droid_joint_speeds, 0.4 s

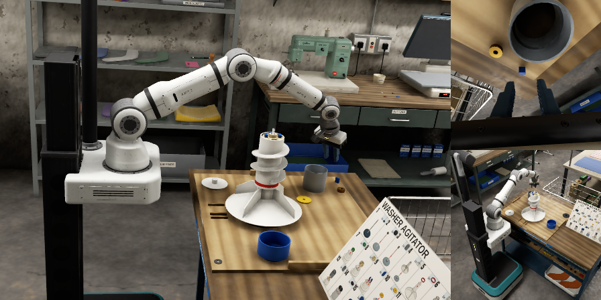R joints -6 57 62 19 45 -48, 814 128 137, 27 26 -93, -67 74 1, 31. Torso joints 513. Base. Camera 88 -1752 917, 16 91 -37, 99 -13 9

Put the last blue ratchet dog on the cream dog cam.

[-0.10, 0.49, -0.64, -0.15, -0.01, 0.47, 0.71, 0.000, 0.000, 0.000, 0.000]
